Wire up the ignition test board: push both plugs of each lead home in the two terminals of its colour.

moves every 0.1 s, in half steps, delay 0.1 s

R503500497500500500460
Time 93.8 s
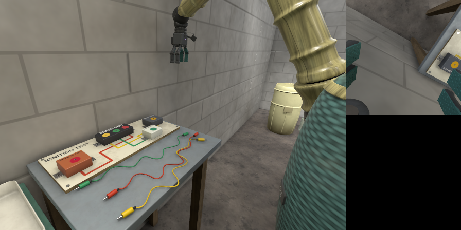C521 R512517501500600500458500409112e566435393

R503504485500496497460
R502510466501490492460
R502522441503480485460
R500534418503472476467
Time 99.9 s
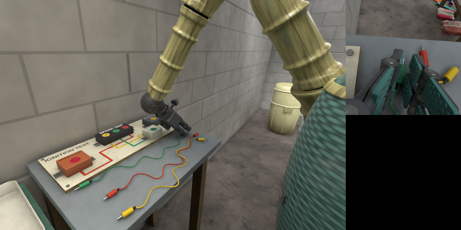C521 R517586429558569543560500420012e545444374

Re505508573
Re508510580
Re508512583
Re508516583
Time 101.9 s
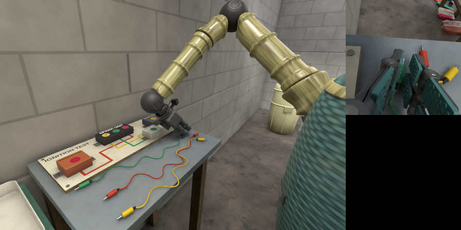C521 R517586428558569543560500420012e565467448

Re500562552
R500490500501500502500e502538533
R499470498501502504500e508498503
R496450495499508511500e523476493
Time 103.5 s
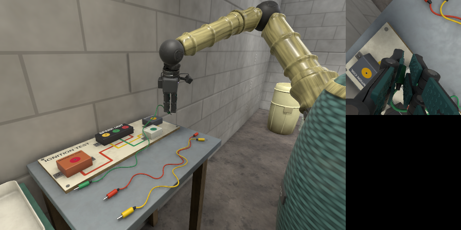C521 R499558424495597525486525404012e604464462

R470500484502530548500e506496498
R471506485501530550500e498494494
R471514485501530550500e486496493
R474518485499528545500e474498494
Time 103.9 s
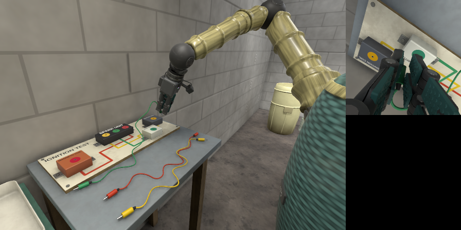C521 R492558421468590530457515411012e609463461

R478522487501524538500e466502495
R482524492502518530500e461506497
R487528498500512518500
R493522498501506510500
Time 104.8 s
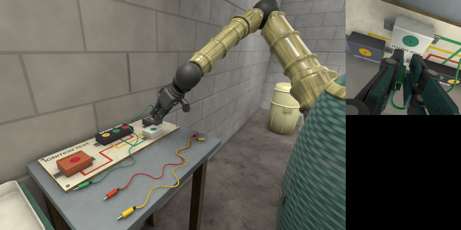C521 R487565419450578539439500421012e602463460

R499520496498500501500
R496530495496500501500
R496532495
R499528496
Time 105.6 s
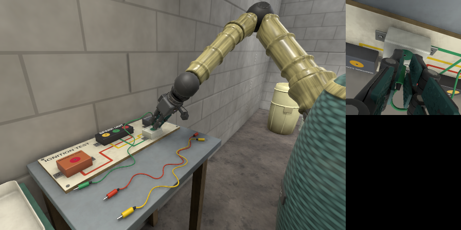C521 R486573419450578537439498421012e597466461

R502510496
R503512497
R502512499499500498500
R502512499
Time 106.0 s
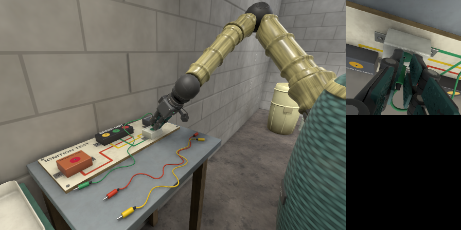C521 R486574419449577538439499421012e596466461

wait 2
R503504497
R503496497
R505494496
hold
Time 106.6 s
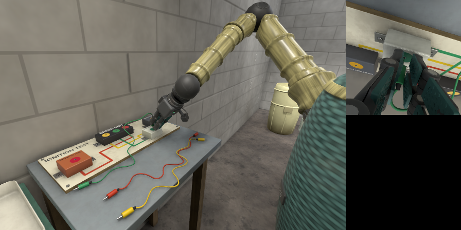C521 R486574419449578538439499421012e596466461

hold
hold
hold
R502502499
R502504499
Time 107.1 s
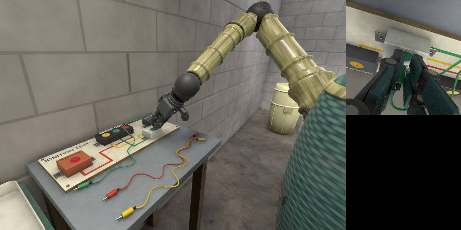C521 R486573419450578537439498421012e597465461

R502506499e484512506
R502508499
R502510499
hold
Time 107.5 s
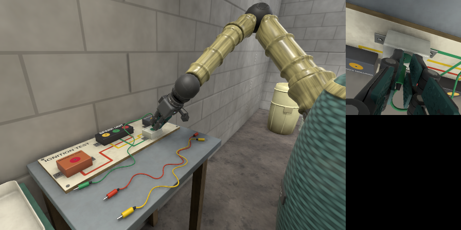C521 R486575419450578537439498421012e596466462

hold
hold
R502500499491500489508
R503498497483500477500
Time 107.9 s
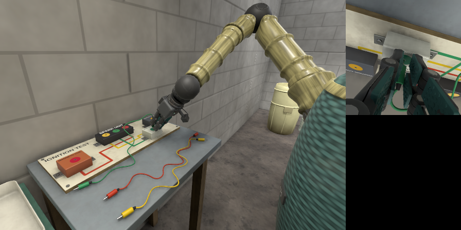C521 R486575419449578537439498421012e596467462

R505496496481500474500
R506496495483500477490
R505502496488500486500
R503508497
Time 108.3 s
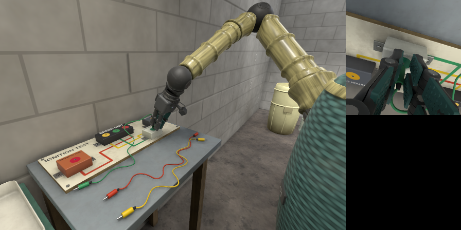C521 R486574418462588528439499421013e597466462

hold
hold
hold
hold
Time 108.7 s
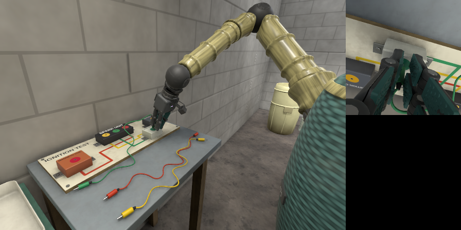C521 R486575418465590525439498421012e597466462

hold
R502512499
R502518499497500497500e478518508
R500522500e477520510
R500526500
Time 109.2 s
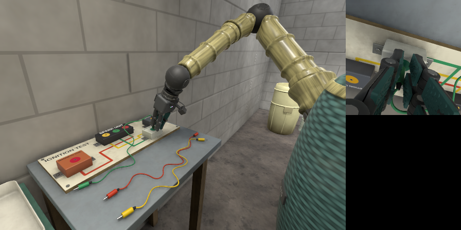C521 R486575418465590525438498421012e597467462

R500526500
hold
hold
hold
R500528500495500494500
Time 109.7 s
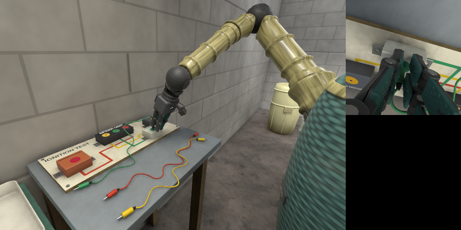C521 R486576418465590526438498421012e596467463

R500530500
R500530500
hold
hold
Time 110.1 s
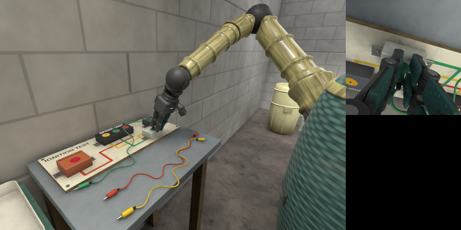C521 R486576418465590526438498421012e596467463

R500518500496498495500
R500508500
R500502500
R500500500500500497500
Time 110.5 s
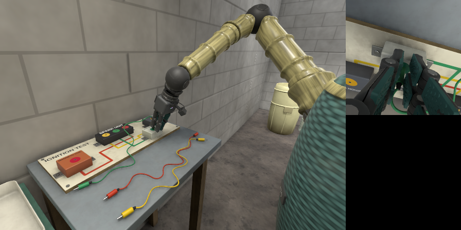C521 R487576418466591524439498421012e597467463

hold
hold
R500506500
R500510500500500500500
R500516500
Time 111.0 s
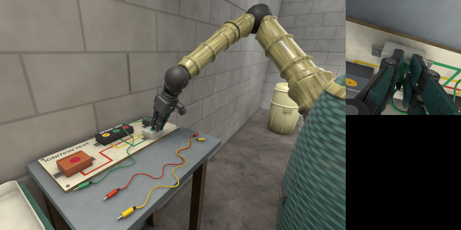C521 R486576418466591525439499421012e596467462

R500520500499500498500e478518508
hold
hold
R500510500
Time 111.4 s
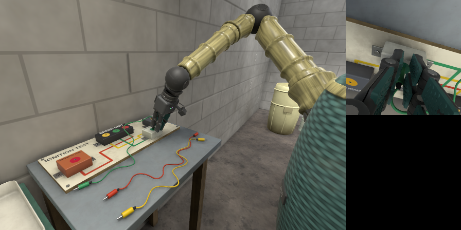C521 R487576418466590525438499421012e596467463

R500502500499500498500
R500500500
hold
hold
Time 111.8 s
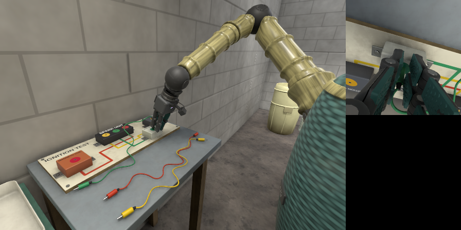C521 R487576418466591525439498421012e597467463

R500500500500500500522
hold
hold
hold
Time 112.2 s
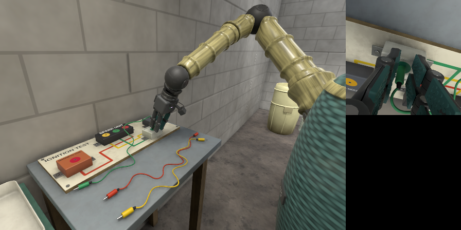C521 R486576418466591524439498421030e597468463

hold
hold
R503482492
R501462483497502500500
R494452468487512500500e493494495
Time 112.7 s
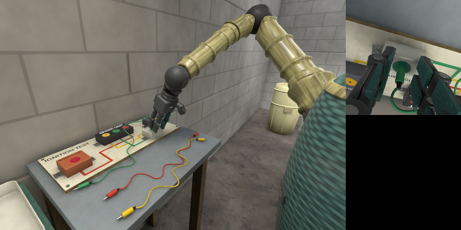C521 R486575418466591524439498421034e597467463

R486456456475522498500e483504499
R478466447465530499500e473510499
R473470438460536500508e466514500
R469476434457536500500e460516503
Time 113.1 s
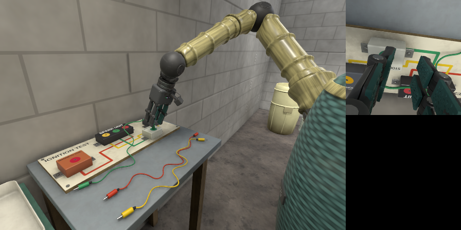C521 R483565410470594514428487432034e597465461

R465484432457536500500e456520504
R464490434457536500500e454524505
R464494434457536500500e456526504
R464498434457536500500e456526504
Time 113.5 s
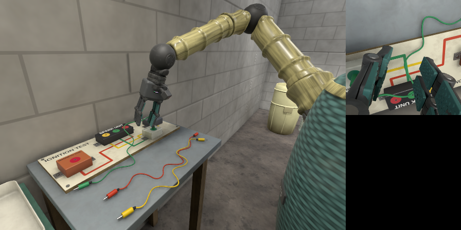C521 R476561396471596493413471461042e591468461

R462500435457536500500e454528505
R462504438457536500500e456528507
R462508438457536500500e456528504
R462512438459536501500e456528501
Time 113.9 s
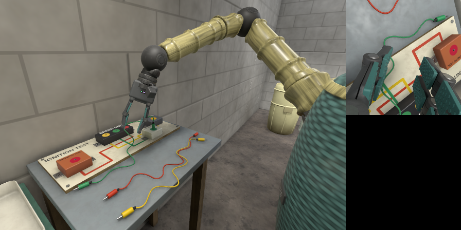C521 R468560382468590472406465496042e583471461

R462516438459536501500e455526499
R463518439456536501500e454520495
R463520442456536501500e453514488
R463526445457536500500e449508478
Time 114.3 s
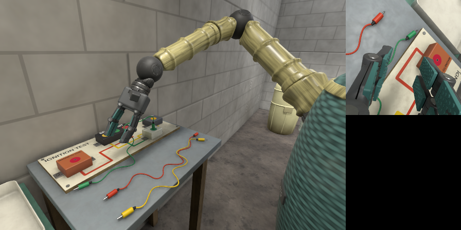C521 R459563369458579456410470531042e576473459

R463530442457536500500e442494460
R464536443459536501500e435484446
R466538448460536500500
R469542458463532500500e432514461
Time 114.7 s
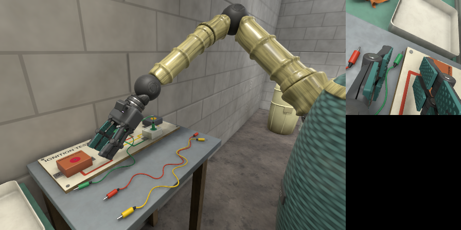C521 R451569357446565446422485561042e566468450

R474542470472526501500e439534484
R482540479483516502500e448544500
R487534485e457544505
R494522490e471534506
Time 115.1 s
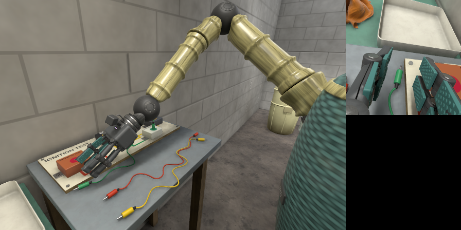C521 R445576351436554445435499576042e555470443

Re484524509
hold
hold
R494506487511500509474
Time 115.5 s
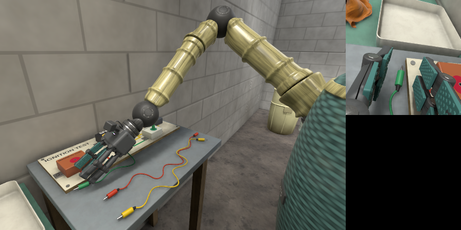C521 R444580349435553445436500576042e552473443

R489510478524500519500
R495510476528500523500
R504508483528500523500
R507510496523500520500
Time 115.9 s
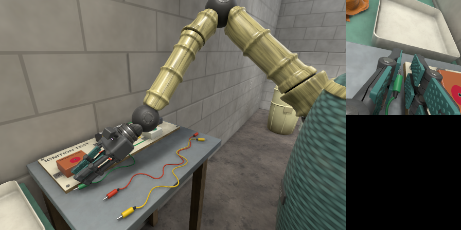C521 R442581346430552452436483575016e547463427

R504512499517500514500e477482433
R503516497
R502514499
R501516502500502500500
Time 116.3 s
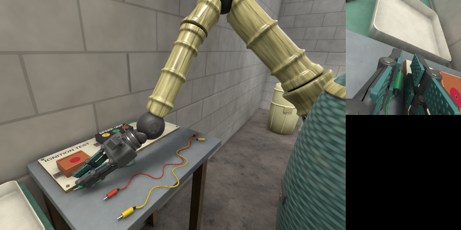C521 R443583345424550458439467572016e544457412

R501516502
hold
hold
hold
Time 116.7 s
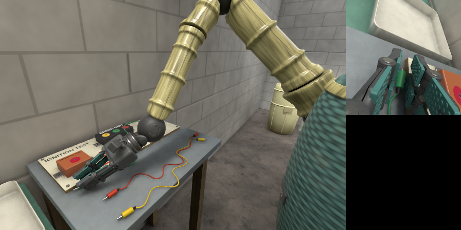C521 R443585346423549459439466572017e543457411

R500510500500500497493
R500508500
R498506501500500500500
hold
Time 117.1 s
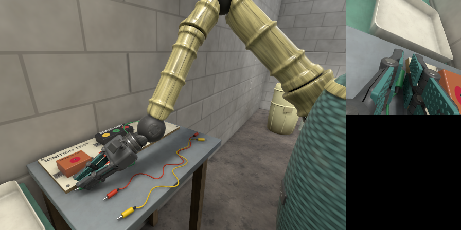C521 R443585346424550459439467572013e543457412

hold
R500502500
R502500499
R503500495
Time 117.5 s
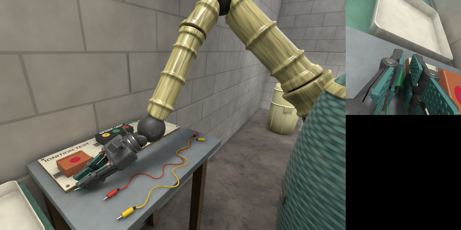C521 R443585346424550458439467572013e543458412

R506500492499500498500
R506498492491500492500
R505498496481500484500
R503498500479500481500
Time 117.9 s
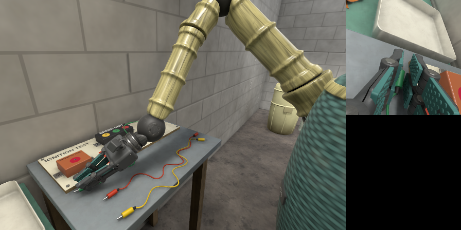C521 R443585344426551456438473574013e544458414

R503498500477500480500
R502498499477500480500
R498500501477500483505
R500504503485498489500
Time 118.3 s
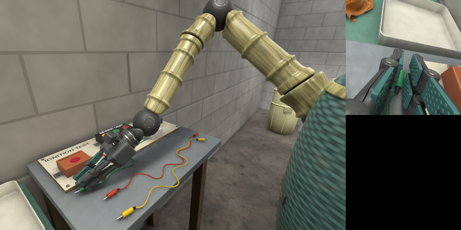C521 R444584344432553449436492576013e546468432

R501506502495498497511
R500504497
R500504497
R502506499
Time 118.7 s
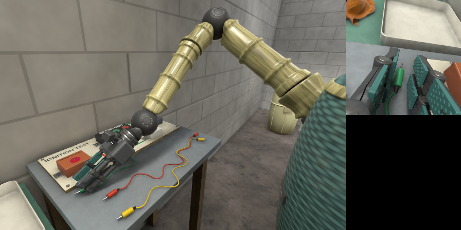C521 R443585345435553445435500576024e547475440

R502506499
hold
hold
R500506497e489512499
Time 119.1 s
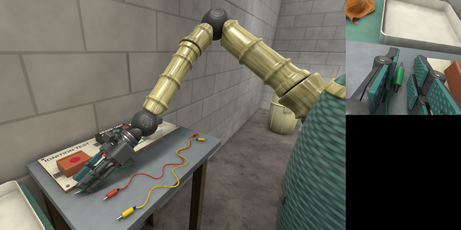C521 R443586345435553445435500576024e546475440

R499510496e486516502
R502502499e494520511
Re495518512
hold
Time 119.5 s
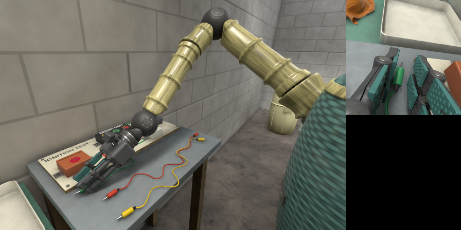C521 R443586345435553445435500576024e546475439

hold
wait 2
R503502497500500500490
R502502499500500500490
R502502499500500500476
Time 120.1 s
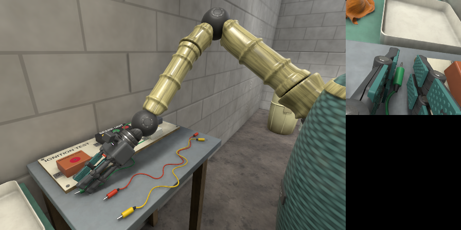C521 R443586345435553445435500576021e546475440

hold
hold
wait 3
R501482502503498500500
R501460507507496499500
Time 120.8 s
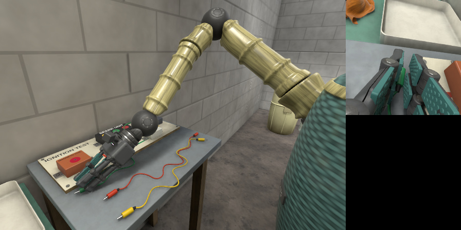C521 R443586345435553445435500576012e546475440

R502444517518486500500
R502442527530478501500
R500444540538470501500
R501448550541468502500
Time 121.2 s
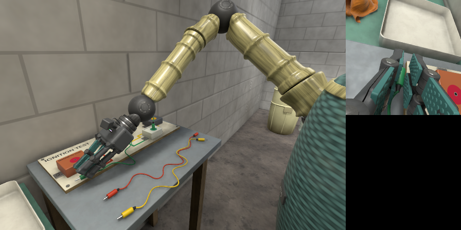C521 R443576349440560446428491569012e554468439

R501454557543466500500
R503460558544466499500e517506520
R501466560545466501500e509504513
R501472560545466501500e504502505
